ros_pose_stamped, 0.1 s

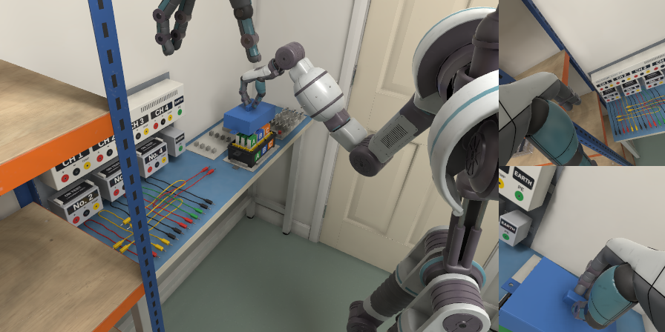R 610 -550 1013, 10 -3 -99, 96 -27 10, 11, tips 21 40 153, 29 71 154, 6 71 154. L 495 151 1451, 0 0 -100, -100 0 0, 119, tips 21 14 152, 30 -130 154, 6 -130 154. Base. Camera 273 730 1651, 20 -79 -58, -96 -28 4
right_pose: {position: {x: 0.6096, y: -0.5504, z: 1.0127}, orientation: {x: 0.796, y: 0.603, z: 0.030, w: 0.041}}
right_gripper: {position: 0.0106}
right_thumb: {thumb_x: 0.0212, thumb_y: 0.0401, thumb_z: 0.1526}
right_index: {index_x: 0.0290, index_y: 0.0709, index_z: 0.1541}
right_middle: {middle_x: 0.0060, middle_y: 0.0713, middle_z: 0.1544}
left_pose: {position: {x: 0.4953, y: 0.1511, z: 1.4514}, orientation: {x: 0.707, y: -0.707, z: -0.001, w: 0.002}}
left_gripper: {position: 0.1190}
left_thumb: {thumb_x: 0.0214, thumb_y: 0.0135, thumb_z: 0.1519}
left_index: {index_x: 0.0299, index_y: -0.1296, index_z: 0.1536}
left_middle: {middle_x: 0.0058, middle_y: -0.1301, middle_z: 0.1545}
base: {forward: 0.0000, left: 0.0000, turn_left: 0.000}

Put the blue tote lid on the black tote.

right_pose: {position: {x: 0.5956, y: -0.5277, z: 0.9999}, orientation: {x: 0.792, y: 0.607, z: 0.018, w: 0.053}}
right_gripper: {position: 0.0000}
right_thumb: {thumb_x: 0.0231, thumb_y: 0.0599, thumb_z: 0.1460}
right_index: {index_x: 0.0289, index_y: 0.0585, index_z: 0.1496}
right_middle: {middle_x: 0.0064, middle_y: 0.0646, middle_z: 0.1516}
left_pose: {position: {x: 0.4950, y: 0.1515, z: 1.4513}, orientation: {x: 0.707, y: -0.707, z: -0.001, w: 0.002}}
base: {forward: 0.0002, left: 0.0000, turn_left: 0.000}
